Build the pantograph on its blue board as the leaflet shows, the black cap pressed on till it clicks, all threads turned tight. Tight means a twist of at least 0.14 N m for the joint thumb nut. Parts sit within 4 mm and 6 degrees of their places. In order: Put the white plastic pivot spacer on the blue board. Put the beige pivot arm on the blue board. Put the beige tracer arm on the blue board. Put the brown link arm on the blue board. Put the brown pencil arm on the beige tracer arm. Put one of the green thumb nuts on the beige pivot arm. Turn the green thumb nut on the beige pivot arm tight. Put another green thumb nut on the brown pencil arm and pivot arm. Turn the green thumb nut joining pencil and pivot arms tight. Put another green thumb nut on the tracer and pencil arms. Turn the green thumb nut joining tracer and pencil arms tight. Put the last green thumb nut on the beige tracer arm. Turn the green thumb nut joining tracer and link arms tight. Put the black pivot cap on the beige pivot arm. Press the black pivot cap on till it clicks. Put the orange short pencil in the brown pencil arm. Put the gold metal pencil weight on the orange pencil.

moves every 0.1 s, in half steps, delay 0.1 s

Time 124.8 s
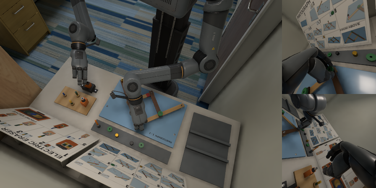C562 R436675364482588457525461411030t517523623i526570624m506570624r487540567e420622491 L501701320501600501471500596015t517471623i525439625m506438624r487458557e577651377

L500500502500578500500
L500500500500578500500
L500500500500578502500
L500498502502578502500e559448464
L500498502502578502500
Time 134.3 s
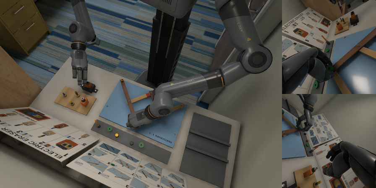C562 R436676364482588457525461411030t517523623i526570624m506570624r487540567e420622491 L501702320500600499598500519015t516469623i525437624m506438624r486457556e602617350

L502498500502520500500t502488497i499508498m500505499
L500500500502518500500t502490497i499507498m500504498
L500500500500518500500
L500500500500494500500m500504499
hold
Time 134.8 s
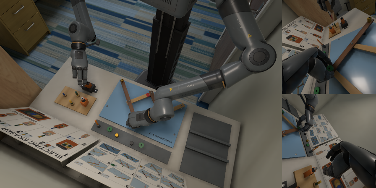C562 R436676364482588457525461411030t517523623i526570624m506570624r487540567e420622491 L501702320500600499600500502016t517470623i525437625m506438624r486457556e598608344

hold
hold
hold
L500498500500512500500
L500498500500524500500t502488497m500504498
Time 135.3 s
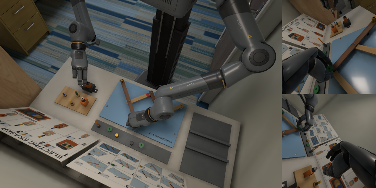C562 R436675364482588457525461411030t517523623i526570624m506570624r487540567e420622491 L501702320500600500600500507016t516470623i525437625m506438625r486457556e599610345

L500500500500536498500
L500500500500548498500i499508498
L500500500502562500500
L500498502502572500500t501486496i499509497m500505498
L500498502502576500500t501484495i499510497m500506498
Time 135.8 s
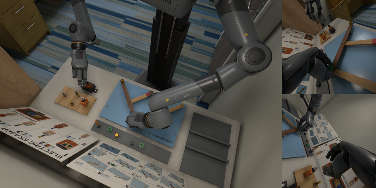C562 R436675364482588457525461411030t517523623i526570624m506570624r487540567e420622491 L501702320500600499593500464016t517470623i525437625m506438624r486457556e592606341

L500500500502576500500t501483494i499511496m500507497
L500500500500576500500t502483495
L500498500500576500500
L500498500500576500500
L500500500500574500500
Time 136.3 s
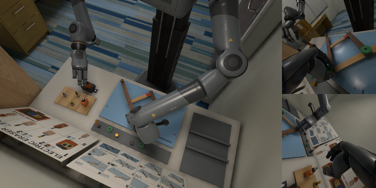C562 R436676364482588457525461411030t517523623i526570624m506570624r487540567e420622491 L501702321499600500547501412015t516469623i525437624m506438624r486457556e576612340

L500500500500574498500e423500501
L500500500500576498500
L500500500498576498500
L500500500498570498500
L500500500500544498500
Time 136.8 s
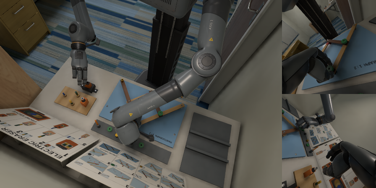C562 R435676364482588457525461411030t517523623i526570624m506570624r487540567e419622491 L501702321499600501479501402015t516470623i525438624m506438624r486457556e557614341

hold
L502500500t502486496i499508498m500504499
L502500500498500500500t502488496
Lt502488497i499507498m500503499
Lt501489497
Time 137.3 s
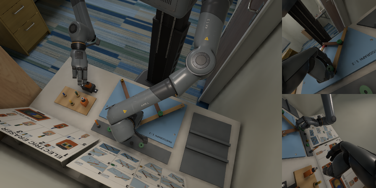C562 R436676364482588457525461411030t517523623i526570624m506570624r487540567e419622491 L501702321500600501467501406016t517470623i525437625m506438624r486457556e553614342

Lt501492498i500505498m500503499
L502500500500498500500t500497500i500502500m500501500
L502500500500496500500t500501500i500499500m500499500
L500498502500492500500i500499500m500498500
L500496502500484500500t500501500i500498500m500498500
L500494500500464500500t500502500i500497500m500497500e527492493
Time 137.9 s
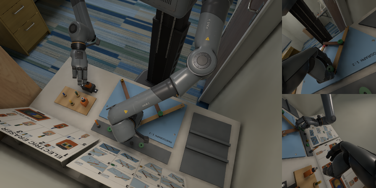C562 R436676364482588457525461411030t517523623i526570624m506570624r487540567e420622491 L501702321500600500471500404020t516472623i525436625m506436625r486457556e554614342

L502492500500442500500t500504500i501495500m500495500r500501502
L502492502500416500500t501504500r500501505
L502496500500398500500t501502500m500497500r500501505e600490493
L502498500500390502500r500501505
L500498500500388502500r500501505
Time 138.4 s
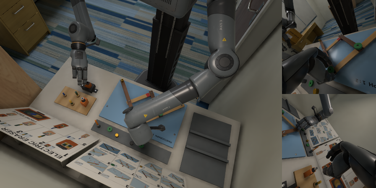C562 R436676364482588457525461411030t517523623i526570624m506570624r487540567e420622491 L501700321501600500541500409029t517476624i526430625m506431625r487458561e570612340

L500498500498390500500r500501505e599474509
L498498500498394500500e578456505
L500500502498410502500
L500500502499430504500
L499500504501442504500e537502514
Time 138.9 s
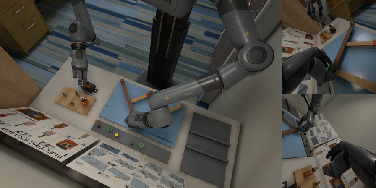C562 R436675364482588457525461411030t517523623i526570624m506570624r487540567e420622491 L501700320502600500598498478029t517476624i526430625m506431625r487460566e592604341

L497500505500446502500e542538529
L495500505498442502500e549574550
L496498503498434502500
L500500500498428500500
L500500498496416501500
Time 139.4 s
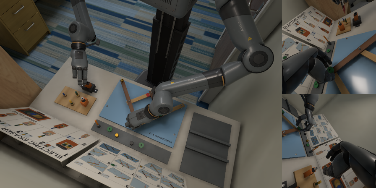C562 R436675364482588457525461411030t517523623i526570624m506570624r487540567e420622491 L501700321501600501594499534029t517476624i526430625m506431625r487460566e603616350

L500500498496400501500
L499500496498390498500
L499500496498386498500e435588560
L500502498498386498500
L500506500498388498500
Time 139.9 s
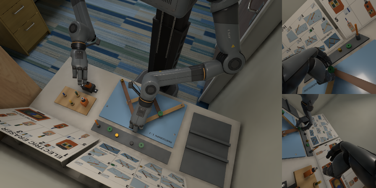C562 R436675364482588457525461411030t517523623i526570624m506570624r487540567e420622491 L501700320500600501526499597029t517476624i526430625m506431625r487460566e597640368

L500508500497388496500e389548537
L500508500497388496500e381532529
L498504502499420496500
L498502502500466498500
hold
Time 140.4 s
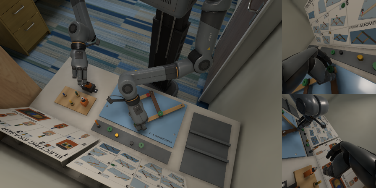C562 R435676364482588457525461411030t517523623i526570624m506570624r487540567e420622491 L501702321500600501443499582029t517476624i526430625m506431625r487460566e571652377

L502500502500500498500
hold
Lt500499500i500502500m500501500
Lt500495500i499506500m500505500
L500500500500502500500
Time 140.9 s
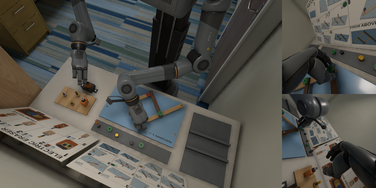C562 R436675364482588457525461411030t517523623i526570624m506570624r487540567e420622491 L502702321501600501442500582028t517475624i525431625m506431625r487460566e570652377

L502500500500504500500t500495500i499506500m500505500
Lt500496500m500504500
L500500500500504500500t500496499i500503499m500502499
L500500500500506500500t501490497i500506498m500503498r500500497
L500500500500516500500t501486495i499508497m500505497
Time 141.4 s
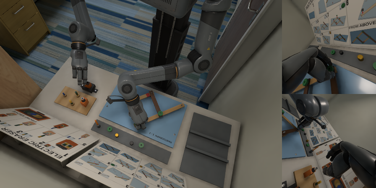C562 R436675364482588457525461411030t517523623i526570624m506570624r487540567e420622491 L502702321501600501445500583018t517471624i525436625m506437624r487460566e570652377

L500500500500530500500t501487496r500500497
L500500502500548500500t501487496i499509497m500505498r500500497
L502500502500568500500t501486496r500500497e572480480
L502500500500578500500t501484495i499510497m500507498r500500497
L500498500500580502500t501481494i499511496m500508497r500500497
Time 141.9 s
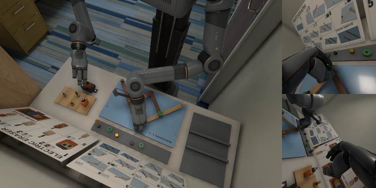C562 R436675364482588457525461411030t517523623i526570624m506570624r487540567e420622491 L502702320502600500485500599015t517469623i525437625m506438624r487459561e581650375

L500500502502580502500t501480493i499512496e574458469
L500500500502580502500r500499498
L500498500500580502500r500499498
L500498500500580502500
L500500500502580502500e534430450
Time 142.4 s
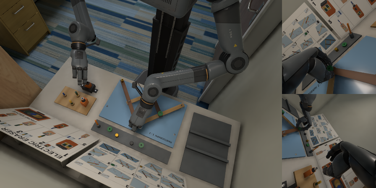C562 R436675364482588457525461411030t517523623i526570624m506570624r487540567e420622491 L501702320501600499556500583015t517469623i525437624m506438624r487458557e599638367

L500500500502580502500r500499499
L500500500502580502500
L500500500502580500500
L500500500502572500500t502482494i499511497m500507497
L502500498502562502500
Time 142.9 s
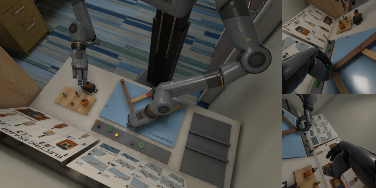C562 R436675364482588457525461411030t517523623i526570624m506570624r487540567e420622491 L501702321501600499597500523015t517469623i525437624m506438624r486458556e602618351

L502500498502556502500
L500500500500498500500e503506504
Le522530521
hold
hold
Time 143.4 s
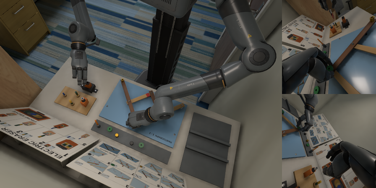C562 R436675364482588457525461411030t517523623i526570624m506570624r487540567e420622491 L501702321500600499600500506015t516469623i525437625m506438624r486457556e599609345

hold
L498500498502510500500t502484495i499510497m500506498
L498500498502524498500
L500500498502538498500t502486496i499509497m500505498
L500500498502548498500t502485495
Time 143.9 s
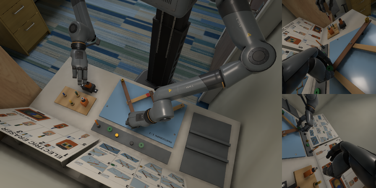C562 R436675364482588457525461411030t517523623i526570624m506570624r487540567e420622491 L501702321501600500600499494015t517469623i525437625m506438624r486457556e596606343

L500502500500560500500t501484495i499511496m500505498
L501500504500572500500i499513495m500505498
L501500506502576500500t499481494i499516495
L504502510504578497500t501481493i499516495m500504498
L509502515504578497500
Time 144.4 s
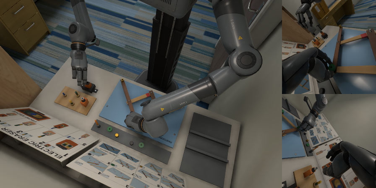C562 R435676364482588457525462411030t517523623i526570624m506570624r487540567e420622491 L499702319499600499580500439011t515466622i525433626m506443622r486457556e586609341

L513502516501578496500t504485495i499517495m500503499
R507494505 L523502514501578496500t504489497i499514496m500501500e433506497
L530502511499572494500t503494499i499511497m500500501e437500497
R513494502 L537504504499550494500t500514505i500498501m500493504r500502507
L539506501t499514505
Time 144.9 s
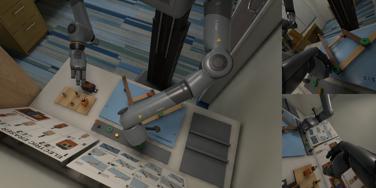C562 R434676365482588457524461411030t517523623i526570624m506570624r487540567e420622492 L497701321499600500525501403000t517454619i524444623m506445622r486458556e566612340

Lt502516505r500501506
L520508488499500494500t507516505r500500505
R500502498 L516508487t509517505
Lt511519505
R502498500 L518508489t511520504
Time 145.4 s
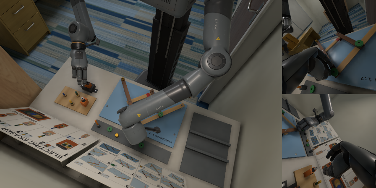C562 R435676365482588456525461411030t517523623i526570624m506570624r487540567e420622491 L498701322499600501519501402005t511460621i525438625m506439625r487459566e565612340

Lt509519504
L522510486497498496500t511518503
Lt514511502
Lt504497500
L500500500t496489499i500501499
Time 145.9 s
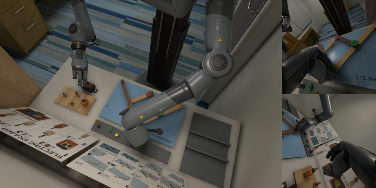C562 R436675364482588457525461411030t517523623i526570624m506570624r487540567e419622491 L501702321500600501520501402026t523481625i525437625m506438625r487459566e565613340

L498500502500500500500t494488498 B500500500
Li500501499
Lt498494499
Lt498494499
L498498500i500502500m500502499
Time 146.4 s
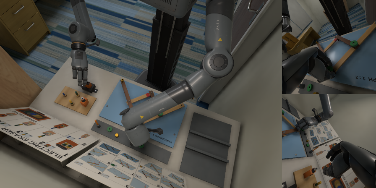C562 R436675364482588457525461411030t517523623i526570624m506570624r487540567e419622491 L501702321500600501520501402018t517472624i525437624m506437625r487459566e566613340

R498500502 Lt499497498i500499500m500500499
L498500500500498500500t499503499i501493500m500494499
L498502498500496500500t499503499i501492500m500493499
L498500500500492500500t499504499
R502500500 L502498500500486500500t500503500i500498500m500498500
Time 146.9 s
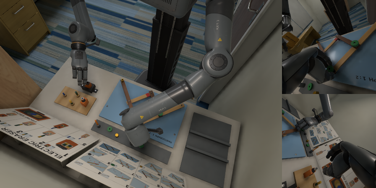C562 R436675364482588457525461411030t517523623i526570624m506570624r487540567e419622491 L501702321500600501522501403026t516474623i526430625m506431624r487459566e566613340

L502494500500468500500t501502500i500501500
L500490500498444500500
L502492500498420500500m500501500e583482498
L502496502500404500500e590476503
L502498502500404500500
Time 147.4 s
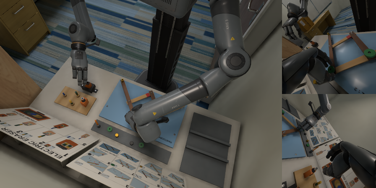C562 R436676364482588457525461411030t517523623i526570624m506570624r487540567e419622491 L501700320501600500566499425029t517476623i526431625m506430624r487459566e578611340

L500500500498410500500e562466504
L500500500498420502500e542456499
L500500500500434502500
L500500502500444502500e530496509
L497500505500448502500e541532525
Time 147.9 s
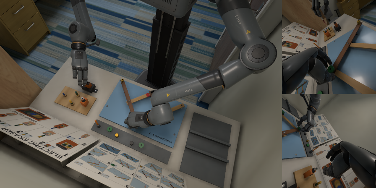C562 R436676364482588457525461411030t517523623i526570624m506570624r487540567e420622491 L501700320501600500599499490029t517476623i526431625m506431624r487459566e592602340

L497500507498446502500e548566543
L498500502498436500500
L500500500498426500500
L500500498496416501500
L500500498496404501500
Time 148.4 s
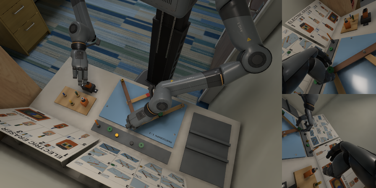C562 R436675364482588457525461411030t517523623i526570624m506570624r487540567e419622491 L501700321501600501588499548029t517476623i526431625m506431624r487459566e603618351

L499500496498394500500
L499500496498390498500e446586554
L502504498497390496500
L500506500497392496500
L500508500498392498500e399552536
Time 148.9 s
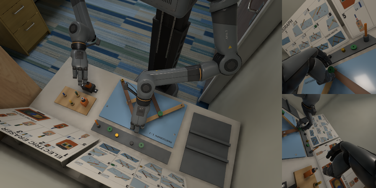C562 R436675364482588457525461411030t517523623i526570624m506570624r487540567e419622491 L501701320499600501509499600029t517476623i526431625m506431624r487459566e594641367

L500508500498392498500e389536529
L500506502499412496500
L501504504499454496500
hold
hold
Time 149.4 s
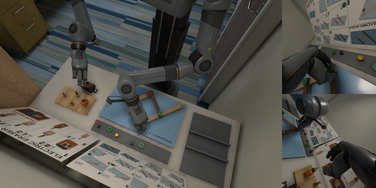C562 R436676364482588457525461411030t517523623i526570624m506570624r487540567e420622491 L501702320500600500442500582029t517476623i526431625m506431624r487459566e571650374

hold
hold
Lt500499500i500502500m500501500
L500500500502502500500t500496500i500505500m500504500
L500500500502504500500
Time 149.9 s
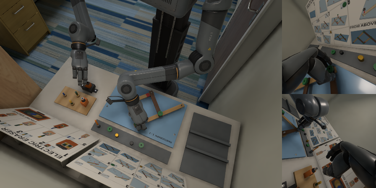C562 R436676364482588457525461411030t517523623i526570624m506570624r487540567e420622491 L501702321500600500443500582027t517475623i525432625m506431624r487459566e571650375

L502500500500504500500i500505500m500504501
L500500500500506500500t500497500i500504500m500504500
L500500500500508500500t500498500i500502500m500501500
L500500500500520500500t501491498i500504498m500503498r500500498
L500500502500534500500t501487497i500506498m500504498r500500497
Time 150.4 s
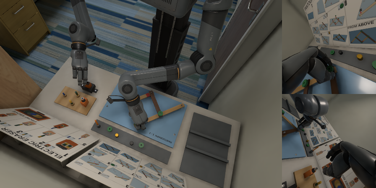C562 R436676364482588457525461411030t517523623i526570624m506570624r487540567e420622491 L501702320500600501448500585019t517472623i525437625m506436624r487459566e572650374

L500500500500554500500t501487496i499507497m500505497
L500500500500570500500t501486496i499508498m500505498r500500497e573476475
L502500500500578500500t501484495i499509497m500506497r500500497
L502500500500580502500t501482494i499510497m500508497r500500497
L500500500500580502500t501481494i499511497r500500497
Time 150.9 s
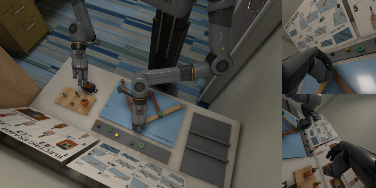C562 R436675364482588457525461411030t517523623i526570624m506570624r487540567e419622491 L501702320501600500504500600016t517470623i525437624m506437623r487459561e587645369

L500500500500580500500t501480493i499513496m500510496e559446466
L500500500502580500500i499512496r500499497
L500500500502582502500
L500500500502582502500
L502500500502576502500r500499499
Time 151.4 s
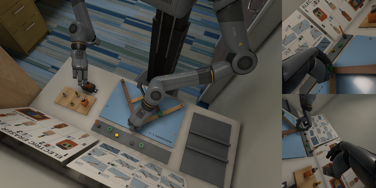C562 R436676364482588457525461411030t517523623i526570624m506570624r487540567e419622491 L501702321501600500572499570015t516470623i525438624m506437623r487458557e602631361

L502500498500556502500
L500500498500538502500
L500498498502528500500
L500500500500494500500
hold
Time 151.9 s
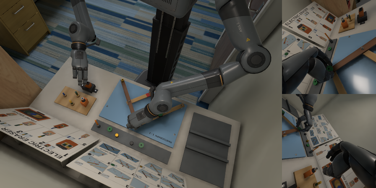C562 R436676364482588457525461411030t517523623i526570624m506570624r487540567e419622491 L501702320501600499593499536015t516470623i525438624m506437623r486458557e603618351

hold
Lt504479493i499510497m500510497
hold
L500500500500502500500
L500500500502512500500
L500500498502524500500t504480494
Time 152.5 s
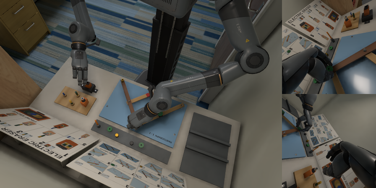C562 R436676364482588457525461411030t517523623i526570624m506570624r487540567e419622491 L501702320500600499591500542015t516470623i525439624m506437624r486458557e603620353

L500500498502536500500t504481494i499510497m500509497
L500500500502548500500
L500500500502552500500t502482494i499509497m500507497
L502502498500550500500t502483495m500506497
L502500498500550500500t502484495i499508497
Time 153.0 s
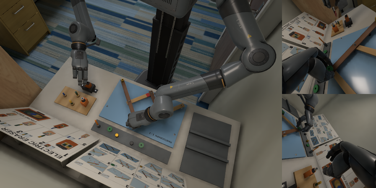C562 R436675364482588457525461411030t517523623i526570624m506570624r487540567e419622491 L501702321500600500600500507015t518470623i525438625m506438624r486458557e597607344

L500500498500556498500t501484495e470506491
L500502502502564498500t500482494i499512496
L501500504504572499500t499480493i499515495
L501502508504576499500t500480493i499517494m500503499
L504502511502580498500i499516495m500503499
